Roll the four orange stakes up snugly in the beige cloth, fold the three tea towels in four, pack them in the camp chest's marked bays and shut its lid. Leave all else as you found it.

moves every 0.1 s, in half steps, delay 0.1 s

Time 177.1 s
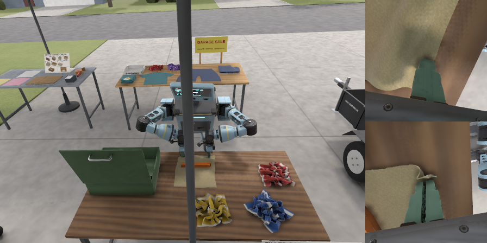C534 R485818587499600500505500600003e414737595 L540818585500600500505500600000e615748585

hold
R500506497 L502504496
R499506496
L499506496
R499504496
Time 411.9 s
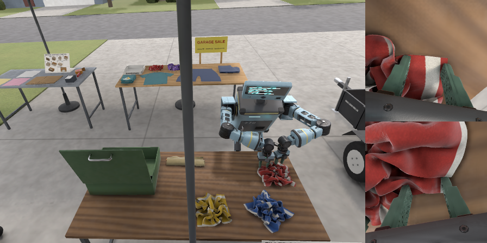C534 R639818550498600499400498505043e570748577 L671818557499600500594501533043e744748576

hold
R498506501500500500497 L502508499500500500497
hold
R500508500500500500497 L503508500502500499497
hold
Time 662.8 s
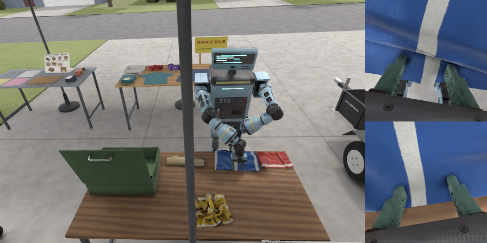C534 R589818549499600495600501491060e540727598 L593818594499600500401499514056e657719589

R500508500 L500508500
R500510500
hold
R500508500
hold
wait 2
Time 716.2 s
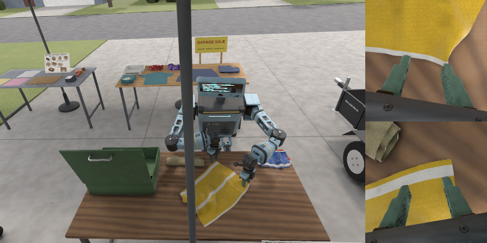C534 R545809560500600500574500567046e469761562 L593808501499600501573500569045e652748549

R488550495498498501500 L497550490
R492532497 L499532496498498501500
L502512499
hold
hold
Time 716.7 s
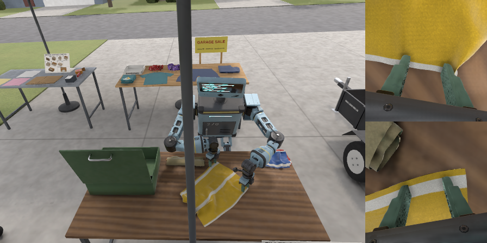C534 R543816559500600500574501568046e467764564 L593815499499600500571501570045e650752550

hold
hold
R502498499
R500498497
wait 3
R500502500 L500502500
R500504500 L500504500
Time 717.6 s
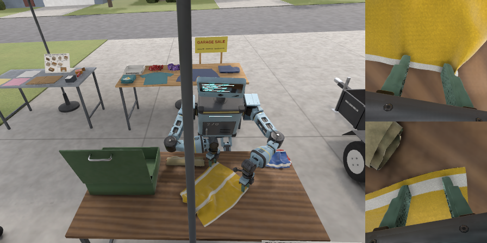C534 R543816559500600500574501568046e467764564 L593815499499600500571501570045e650752550

R500508500 L500508500
R500508500 L500508500
R500508500 L500508500
R500508500 L500506500
R500508500 L498508501
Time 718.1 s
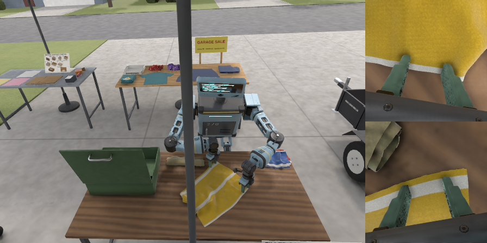C534 R543817559500600500574501568046e467765564 L593817499499600500571501570045e650753550

R500508500 L500508500
L500506500
R500498500 L500500500
hold
hold
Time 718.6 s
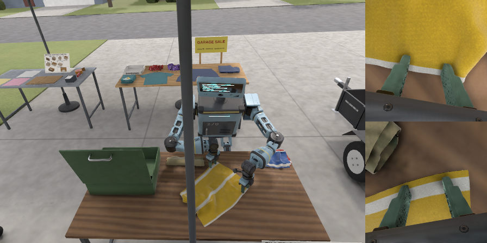C534 R543818559500600500574501568046e467765564 L593818499499600500571501570045e650753550

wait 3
L500502500
R500502500 L500504500
R500506500 L500506500
R500508500 L500508500
R500506500
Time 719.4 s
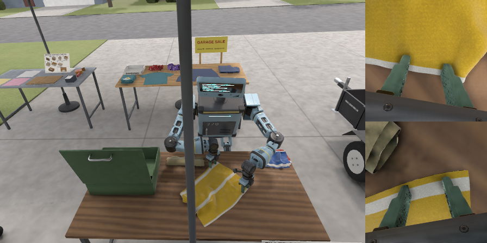C534 R543819559500600499574501568046e467765564 L593818499499600500571501570046e650753550

R500508500
hold
hold
L500508500502500499500
R500506500
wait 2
R500504500
L500506500
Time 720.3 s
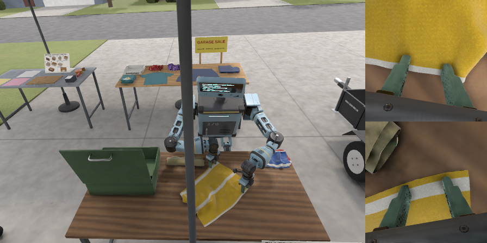C534 R543819559500600499574501568046e467765564 L593818499499600500571500570045e649753550

R500506500
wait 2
R500506500500502500497 L500506500502500499497
L500508500
R500506500500500500497 L500508500502500499497
hold
R500506500500500500497 L501508502500500500497
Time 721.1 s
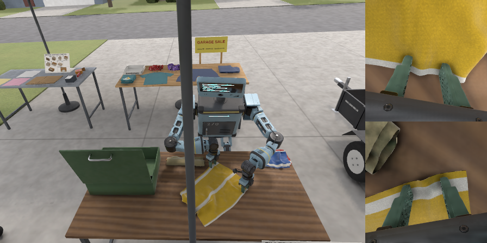C534 R543819559500600499574501567041e467765564 L593818499500600500571500570040e649753550

hold
R500506500500500500497 L501508502502500499497
hold
R499506498503500500497 L501508502502500499497
hold
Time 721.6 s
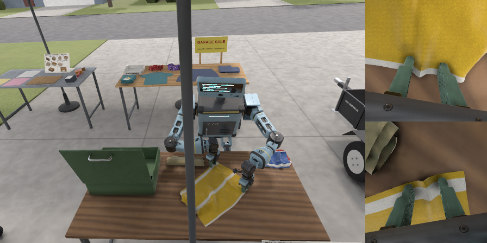C534 R543819559500600500574500567032e467765564 L593818499500600500571500570032e649753550

R500506500500500500497 L501508502502500499497
hold
R500506500500500500497 L500508500502500499497
hold
R500504500500500500497 L501508502500500500497
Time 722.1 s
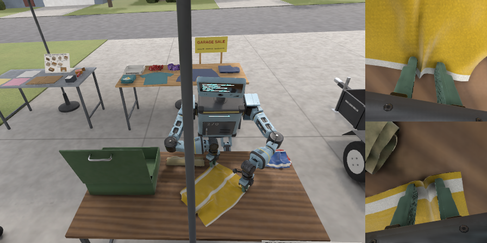C534 R543819559500600499574501567027e467765564 L593818499500600500571500570026e649753550

hold
R500506500500500500497 L501508502502500499497
hold
R498506501500500500497 L501508502502502499497
hold
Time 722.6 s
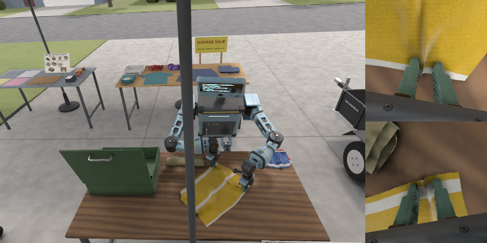C534 R543819559500600499574501567019e467766564 L593818499500600500571500570018e649753550

R500506500501500502497 L501508502500500500497
hold
R499506498502500499497 L501508502502500499497
hold
R499506498500500500497 L500508500502500499497
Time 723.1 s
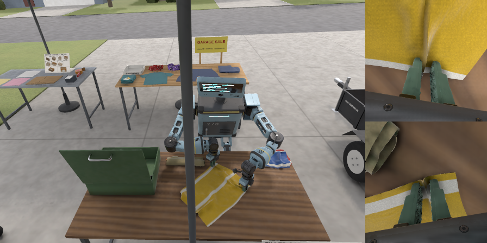C534 R543819559500600500574500567013e467766564 L593818499500600500571500570013e649753550

hold
R500506500500500500497 L501508502500500500497
hold
R500506500500500500497 L501508502502500499497
hold
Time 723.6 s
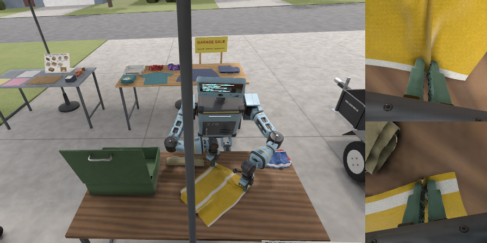C534 R543819559500600499574500567003e467766565 L593818499500600500571500570003e649753550

hold
hold
hold
R498506501501500502507
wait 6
R500506500500500500492 L501508502500500500497
hold
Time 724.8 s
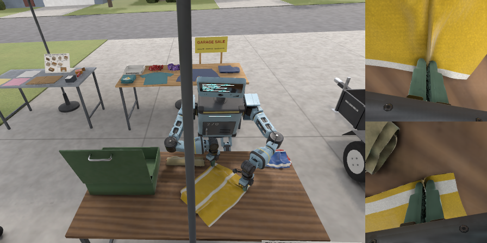C534 R543819559500600499574501567003e467766564 L593818499500600500571500570002e649753550

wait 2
R500502500 L501504502
R499496498 L500500503
R499488498 L500490503
R502478499 L498478504
R502466499 L498466501
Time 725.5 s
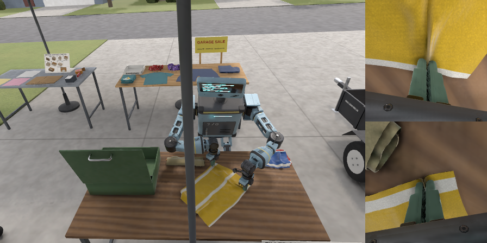C534 R543817558500600500574501567003e467765564 L593816499500600500571500570002e650753550

R502460499 L500462500
R500474500 L500474500
hold
hold
hold
R500500500
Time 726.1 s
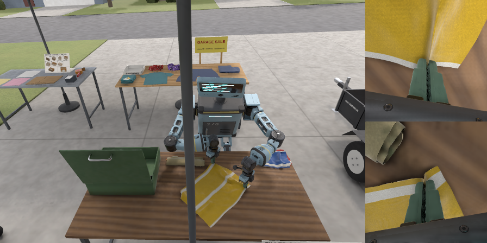C534 R544811558500600499574501567002e468762563 L592810500500600500571500570002e650749549

R500498500 L500498500
R497484497500498500500 L501486502
R496468493500496500500 L504468502500498500500
R494448490500494500500 L505450503
R492434488502494499500 L508436506501496502500
R491428487503494500500e494448487 L510430505
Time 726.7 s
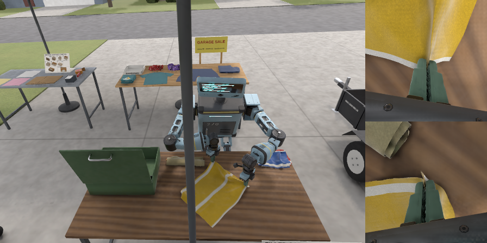C534 R543802557500600499572500570002e467756561 L593802500500600500571500571002e653745549

R491430487501494502500e493430485 L511430507500496500500
R493428485500494500500e494432490 L511430507500496500500
R493428485500492500500e492432494 L509430508500496500500
R490428485500490500500e492430497 L511430509502492499500
R489428484501486502500e496440498 L512430514502486499500
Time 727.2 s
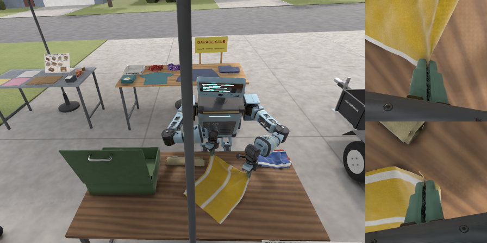C534 R540782553500600500567500574002e465737559 L596782502500600500568500574002e656736550

R489430481501484502500e496448501 L511430516500484500500
R489430481500484500500e492434507 L511430516500484500500
R486430480500482500500e491432511 L513430518500482500500e516450510
R486428480500482500500e492432512 L511430519500482500500e517440514
R489428481500482500500e498444510 L511430519500482500500e512438514
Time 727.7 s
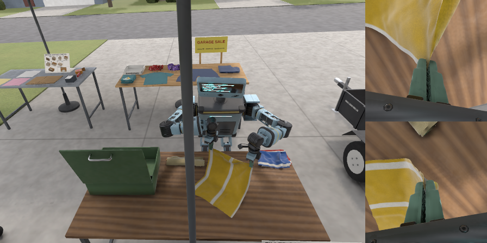C534 R537762548500600501555500584002e463720561 L600763507500600500555500583002e660724552

R489430481500482500500e498446513 L513432521500482500500e512444514
R486432483500484500500e497442518 L511432522500482500500e511442516
R483432486498484501500e497442521 L507434526500482500500e507440518
R482436492498482501500e497448521 L502436533500482500500e510442523
R482438494500482500500e495448525 L498438538500482500500e508450522
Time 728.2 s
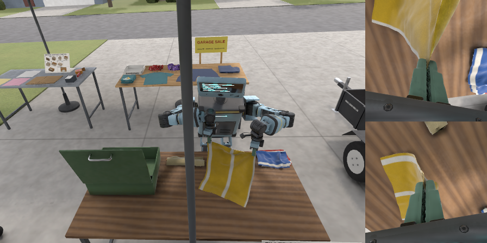C534 R533743543500600500541500591002e462706565 L602745513500600500541500591002e663708557

R480440498500482500500e494452526 L495440544501482502500e506458519
R479442500500482500500e494464521 L491444548501482502500
R479444500501482502500e496470520 L489444549500482500500
R480444501500482500500e497464524 L489444549500482500500
R479442503500482500500e498466523 L489444549502482499500
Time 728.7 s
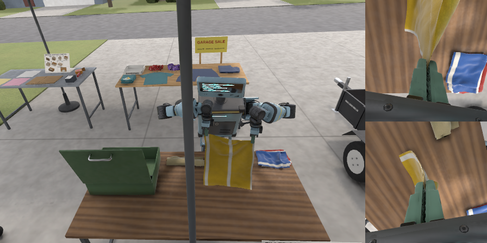C534 R528727543500600501524499597002e460695572 L600729526499600500525500597002e664698562

R479440503498482501500 L489442549500482500500
R480444501500482500500 L489444549500482500500
R480446501500482500500 L491446548500482500500
R483454502501484502500 L491454539501484502500
R487466500500490503500 L494468526501490502500
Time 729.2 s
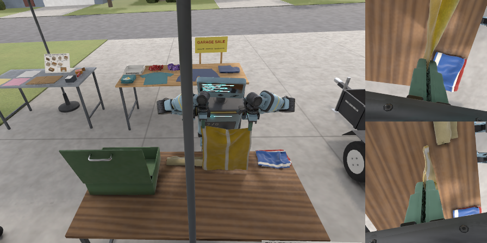C534 R522712544500600500508500600002e461690575 L598714539500600500508500600002e662689566

R494484500498494501500 L498484513500494500500
R500496500500498500500
hold
hold
hold
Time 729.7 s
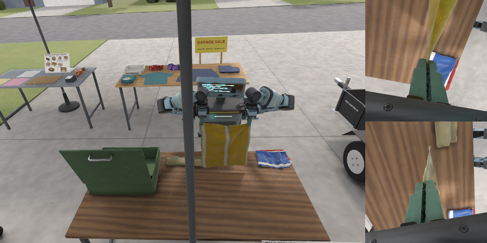C534 R521708544500600500504500600002e461689575 L597711542500600500505500600002e662688567

hold
R500502500
hold
hold
hold
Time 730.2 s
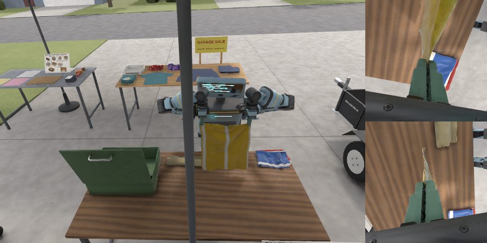C534 R521709544500600500504500600002e461689575 L597711541500600500505500600002e662688567

hold
R500498500 L500498500
R500486503e500492500 L498488501e496500493
R501470504497500500500e501476504 L498470504e493498485
R501454504e502460509 L500454506497500500500e491482489
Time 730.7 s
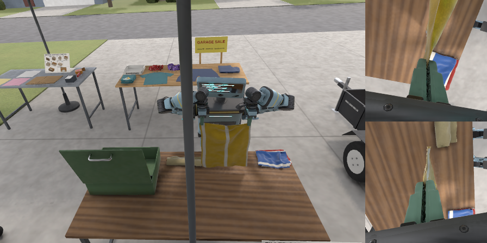C534 R521706544500600500504500600002e461687575 L597709542499600500505500600002e661688566

R501446504e505452512 L501446504e491464502
R500442503497498500500e508450512 L501442504e493454511
R500452503e505454512 L500452503500500500500e495454512
R500454503e505454515 L500454503e495454515
R500458500e506456516 L500458500497500500500e496456517
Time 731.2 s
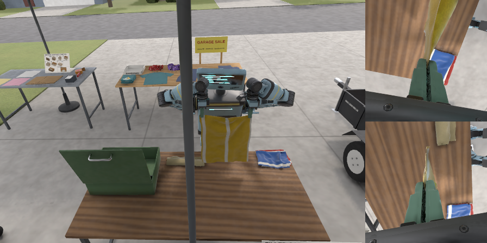C534 R521692546500600498504502600002e463674579 L597694543500600498505502600002e659676568

R500460500e509458516 L500458500e494458518
R500464500e509462516 L500464500500500500500e494462518
R500472497e510468515 L500472497e492468518
R500482494e511470519 L500482494503500500500e491470521
R499494490503500500500e511478516 L499494490503500500500e492478518
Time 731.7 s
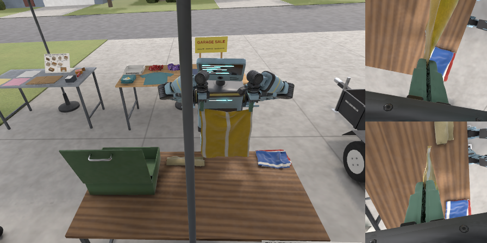C534 R521682546500600498504502600002e466664584 L597684543500600498505502600002e657666573

R498508489504500499500e507494505 L499510490503500500500
R501514492 L501514492
R500500497500500500500
hold
L501492507500498500500
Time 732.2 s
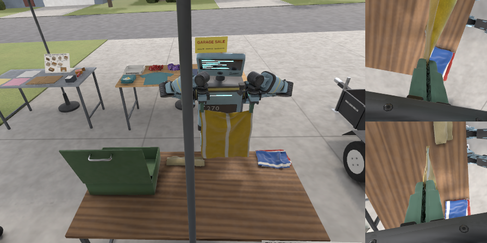C534 R521683543500600500504500600002e466663584 L597685541500600500505500600002e657666574

hold
L500498500500500500500
hold
hold
R500498503500500500500
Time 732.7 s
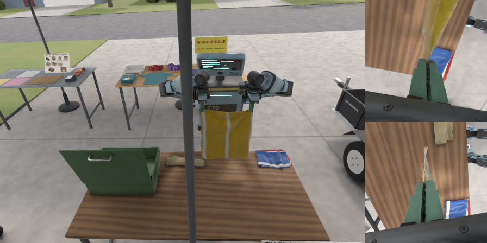C534 R521683544500600500504500600002e466663584 L597685541500600500505500600002e657666574

hold
R500498500
hold
hold
hold
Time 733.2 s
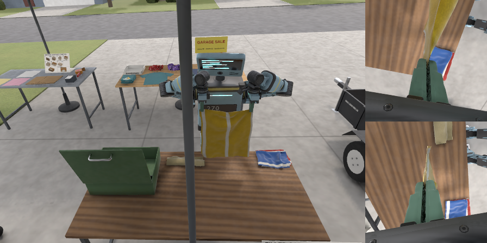C534 R521683544500600500504500600002e467663584 L597685541500600500505500600002e657666574

hold
hold
hold
hold
hold
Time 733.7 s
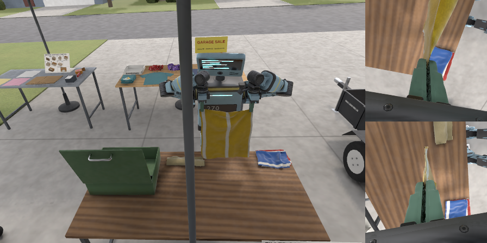C534 R521683544500600500504500600002e467663584 L597685541500600500505500600002e657666574

hold
hold
hold
hold
hold
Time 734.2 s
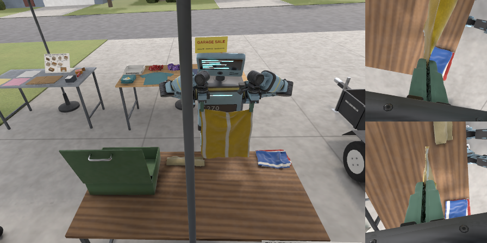C534 R521683544500600500504500600002e467663584 L597685541500600500505500600002e657666574

hold
hold
hold
B496503500
B486509501
B474517501
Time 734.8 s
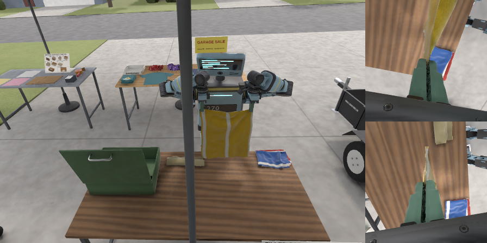C534 R521683544500600500504500600002e468663587 L597685542500600500505500600002e658666576

B463524501
L508496512 B455529501
B453530502
B457528502
B465523501
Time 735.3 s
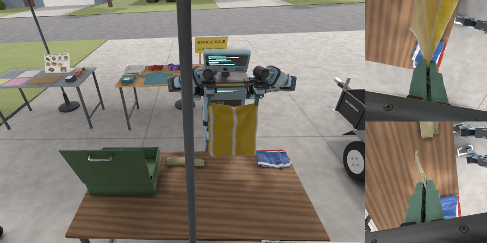C534 R536682564500600500504500600002e481663604 L612685562499600500504500600002e671666594

B476515501
B489507500
hold
hold
hold
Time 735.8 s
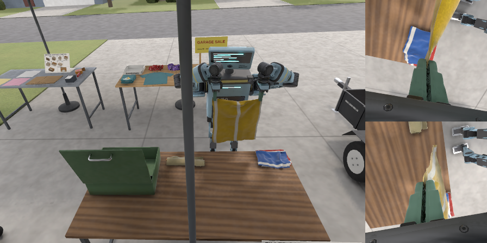C534 R544682574500600500503500600002e489663614 L620685572499600500504500600002e679666605

hold
hold
hold
hold
hold
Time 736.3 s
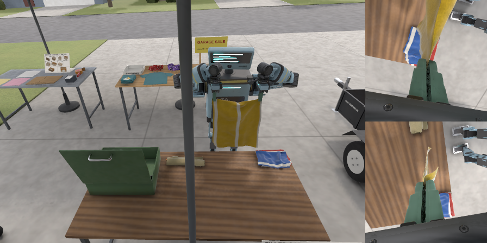C534 R544682574500600500503500600002e489663614 L620685572499600500504500600002e679666605

R500500500
R501500502
hold
hold
R499502514e491490511 L500502513e508492509
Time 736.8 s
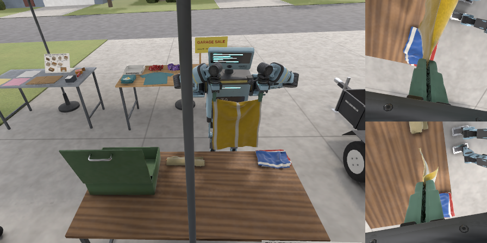C534 R544683574500600500503500600002e489663614 L620685572500600500504500600002e679666605

R499502530e481480524 L501504528e518480521
R500502550e473470536 L500502550e526470533
R499506564e470466544 L502504564e529466541
R499506569500502500500e471470546 L502504567500500500500e530460548
R500504568e473482536 L501504565e526464546
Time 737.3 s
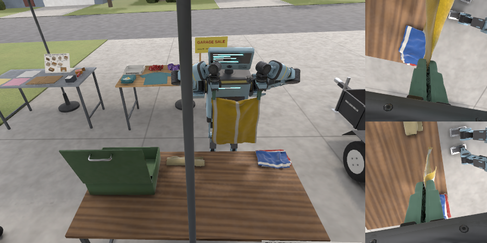C534 R544684586500600500504500600002e482656624 L620686584500600500504500600002e686657614

R499508567e475494526 L501508565e523476536
R498506565e477494525 L502508564
R499508564 L501508562
R501516560 L501514560
R500524550500502497500 L500522550
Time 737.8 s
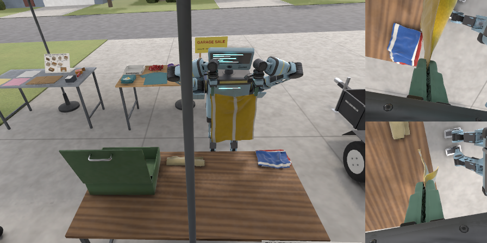C534 R544686603500600500504500600002e476655631 L620689601500600500504500600002e692655621

R500538537 L500538537501502504500e519508510
R498554523502500496500 L500554521502502506500e524520503
R500566513500498494500 L502566511501500507500e521526497
R500574506501500492500 L502576506501500507500e524540488
R500580503501500492500e475546487 L501580502501500507500
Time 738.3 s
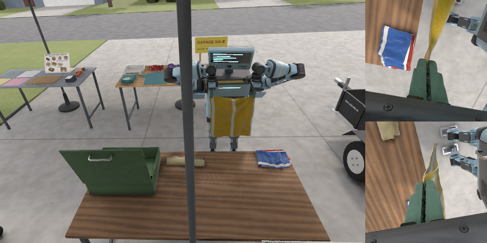C534 R544700611504600500505500600002e469661632 L620702609496600500505500600002e698661621

R500576503499500493500e475544490 L500574500498500507500
R498578501499500493500 L501578502500500506500
R498576501499498493500 L501578504501500507500
R500576500499498493500 L501576502501500507500
R501570492499500493500 L502572490501500507500
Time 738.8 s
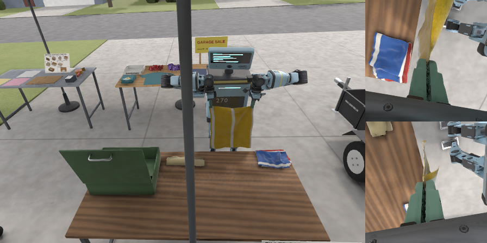C534 R544721612510599499504500600002e463673629 L621723609490599501505500600002e703672618

R499562480501500492500 L500564479501500507500
R497550463501500492500 L499552462499500508500
R497542447501500492500e493528492 L498542446499500508500e506528492
R498534433498500491500e499522490 L498534433499498508500
R499528428498500491500e502524487 L497530429499498508500
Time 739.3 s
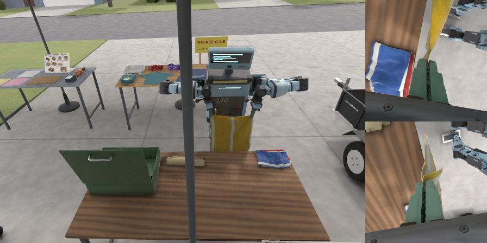C534 R543736602518598500505499600002e461682627 L620738600482598501505500600002e705681615

R497526426498500491500e504526486 L497526426499500508500
R499526425499500490500e507524484 L497526426499500508500
R499526425501500492500e510522481 L497528426499500508500
R499524425498500491500e513520481 L497524426499500508500
R497520423495500494500 L497520423497500508500
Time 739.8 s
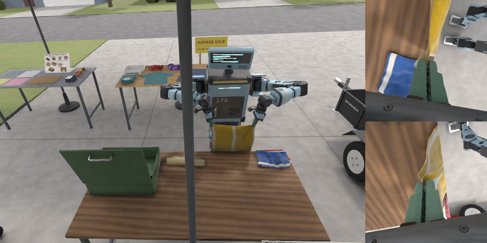C534 R543743582526597499505499600002e464688622 L619745579474597501505500600002e702687610

R497520423493500495500 L497520423495500507500
R497516423493500495500 L496518422493500504500
R498516420493500495500 L496516422493500504500
R498514420493500495500 L496514422493500504500
R498514420492500497500 L496514422494500505500
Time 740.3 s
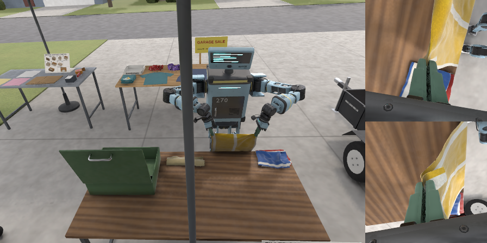C534 R541748561531595495505504600002e470693615 L618750558469595497505504600002e696693604

R499514422492500497500e532508473 L497516423494500505500
R499518425495500497500 L499518425493498504500
R497524429493500498500 L497524429491498502500
R498534436490500498500 L496534437491500502500e467518480
R498548446490500498500 L497546447491500502500
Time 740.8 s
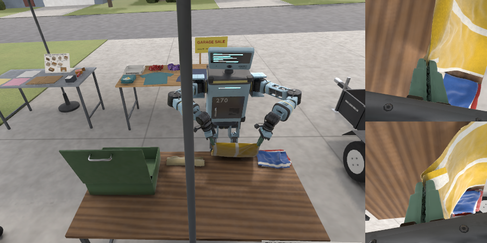C534 R541754540533594489505510599002e478698608 L617756538466594492505510599002e687698598

R499558453489500499500 L498556454489500502500
R499566459487500500500 L499564462487500500500
R499568462487500500500 L498566464487500500500
R499568462489500499500 L498566464489500499500
R499568462489500499500 L498566464490500501500
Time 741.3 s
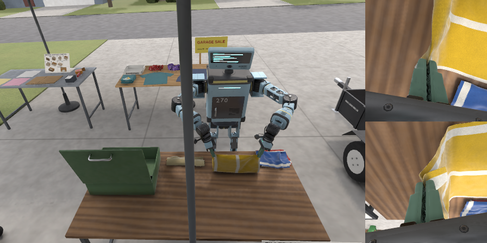C534 R540771528534592480504520598002e484708604 L617772526465592483505520598002e681708595

R500562469490500501500 L499562472489500502500
R500552484493502501500 L498552486
R503530519504500499500 L502528517506500500500
R502508554519500497500 L502508548520500502500
R501492575527500495500 L503494568528500502500
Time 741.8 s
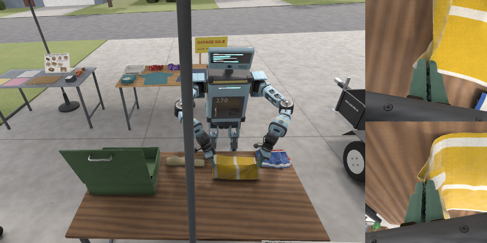C534 R540784525534591477505523597002e487715603 L616785523464591480505523597002e678714595

R501488581530500495500e471484512 L503488574530500504500
R502490570526498496500 L504488563525500502500e522486507
R503492550519498497500 L502492546518500500500e512488505
R501494526 L501494523e505494503
Le501500502
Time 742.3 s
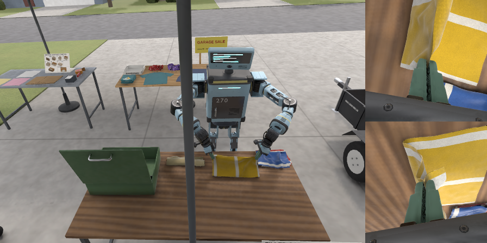C534 R541781543537593498505501600002e480711607 L617782540463593501504501600002e684711597

L498502501501500502500
hold
L500500500
hold
hold
